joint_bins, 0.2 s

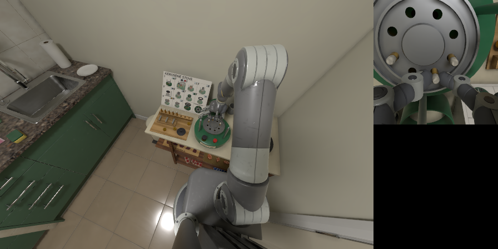R joints -17 37 -10 107 6 42 -100, 583 105 956, 1 7 -100, 10 99 8, 6, tips 0 -16 175, 30 95 176, 0 13 177, -30 102 174. Torso joints 854. Base. Camera 8 173 1710, 53 12 -84, 23 -97 0

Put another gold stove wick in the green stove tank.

128 127 128 128 127 129 128 0 128 122 130 128 128 128 128 136 131 128 124 131 128 128 128 128
